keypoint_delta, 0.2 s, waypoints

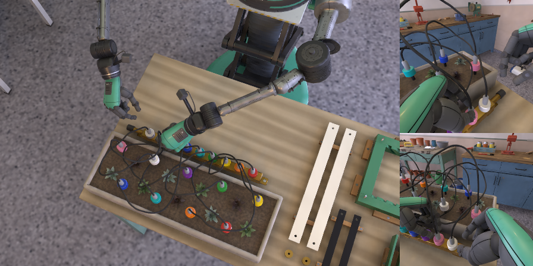R -297 1274 571, 52 82 -22, -39 0 -92, 5, tips 15 32 125, 15 61 126, 7 44 75, -10 40 66, -21 39 59. L -214 1322 511, -44 83 35, 69 6 73, 2, tips 15 -34 124, 16 -59 125, 7 -44 73, -10 -41 64, -22 -39 59. Base. Camera 1413, -6 93 36, 100 7 0

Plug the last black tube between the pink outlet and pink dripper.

R500501500t500500500i500501500m500500500r500501499l500500500 L500502500504499503497499496t499503500i499497500m500500503r500500502l500500500 B500500500
